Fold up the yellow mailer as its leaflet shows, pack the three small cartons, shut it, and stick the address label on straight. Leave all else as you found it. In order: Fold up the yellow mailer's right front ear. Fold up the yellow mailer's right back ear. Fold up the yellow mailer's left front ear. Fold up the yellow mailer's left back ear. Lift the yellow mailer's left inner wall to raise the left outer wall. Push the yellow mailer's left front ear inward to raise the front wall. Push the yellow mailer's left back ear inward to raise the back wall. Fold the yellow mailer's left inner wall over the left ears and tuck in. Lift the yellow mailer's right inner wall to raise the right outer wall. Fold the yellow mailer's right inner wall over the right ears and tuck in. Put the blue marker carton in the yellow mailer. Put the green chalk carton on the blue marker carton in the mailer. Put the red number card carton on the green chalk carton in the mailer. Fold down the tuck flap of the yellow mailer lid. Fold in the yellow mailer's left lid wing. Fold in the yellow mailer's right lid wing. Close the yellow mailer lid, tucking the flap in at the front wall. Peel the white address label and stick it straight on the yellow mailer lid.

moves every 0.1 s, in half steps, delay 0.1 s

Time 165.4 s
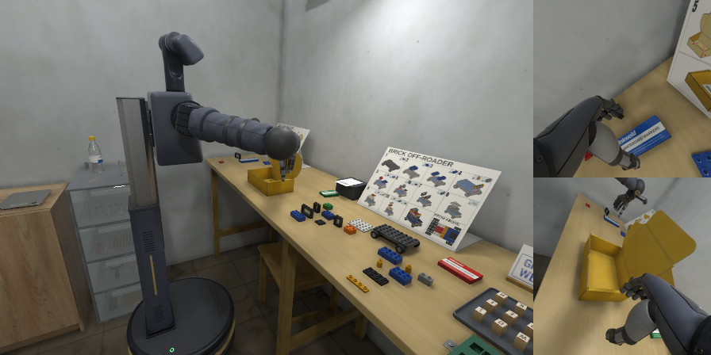C519 R523588523500600509504491600070t515504625i521589626m504589625r487590622l472591608e512531416 L472595697499600500550500413085t515503625i521404626m504403625r487403622l472403606e415549633

hold
hold
hold
L500522500t500497500i500504500m500505500r500505500l500504502
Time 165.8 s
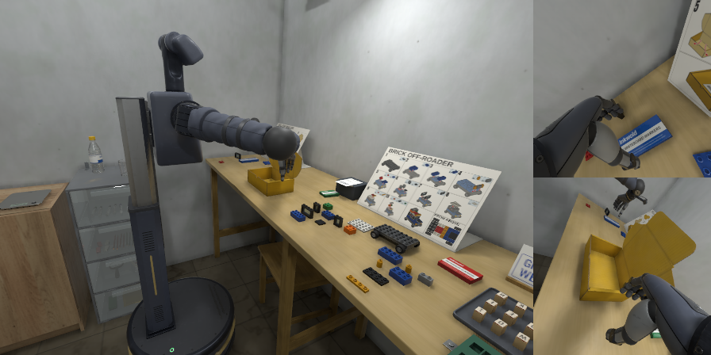C519 R522587522500600509504491600070t515504625i521589626m504589625r487590622l472591608e512531416 L471595696500600500550500413085t515503625i521404626m504403625r487403622l472403606e415549633

L498544499
L496554499t500497500i500504500m500505500r500505500l500504502
L498552499t500497500i500504500m500505500r500505500l500504502
L499550497t500497500i500504500m500505500r500505500l500505501
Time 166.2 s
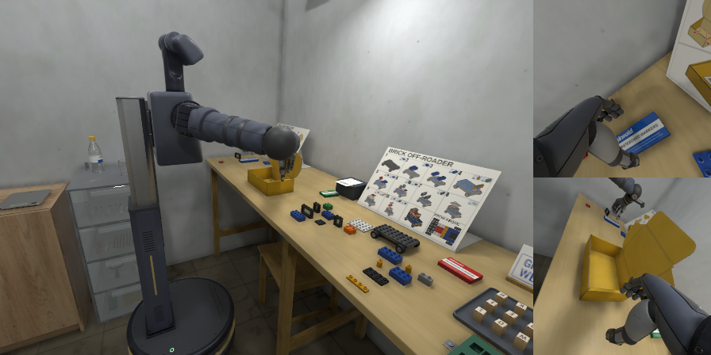C519 R522587522500600509504491600070t515504625i521589626m504589625r487590622l472591608e512531416 L471602696499600500550500413077t515500625i521407626m504408625r487408622l472407608e415552632

L499550497t500497500i500504500m500505500r500505500l500505501
L498548499t500497500i500504500m500505500r500505500l500506500
L500542500i500504500m500505500r500505500l500506500
L500526500t500498500i500505500m500505500r500505500l500505500
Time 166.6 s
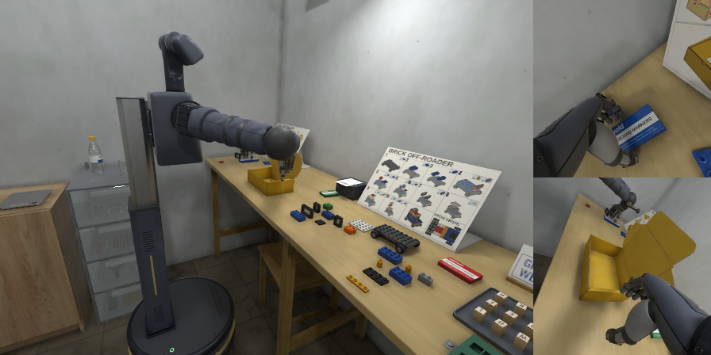C519 R522587522500600509504491600070t515504625i521589626m504589625r487590622l472591608e512531416 L471613696499600500550500413068t515496625i521412625m504414625r487414622l472414609e416556629

Lt500497500i500505500m500505500r500505500l500505500e502496501
Li500505500m500505500r500505500l500505500
Li500505500m500505500r500505500l500505500
Lt500497500i500505500m500505500r500505500l500505500
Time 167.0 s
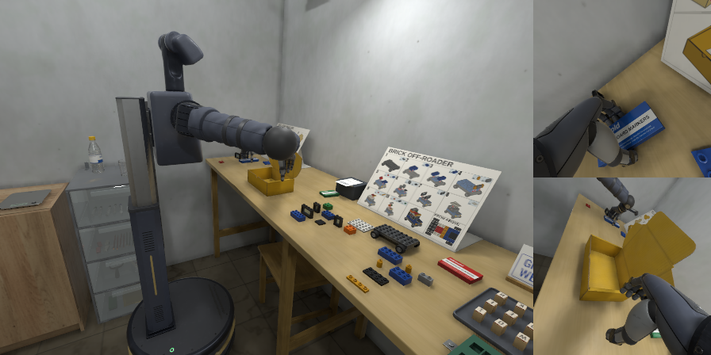C519 R522587522500600509504491600070t515504625i521589626m504589625r487590622l472591608e512531416 L471616696499600500550500413061t515495625i521417625m504420625r487421622l472421609e417556629

Lt500496500i500505500m500505500r500505500l500505500
Lt500501500i500505500m500501500r500505500l500505500
Li500505500m500499500r500499500l500505500
Li500505500r500499500l500505500
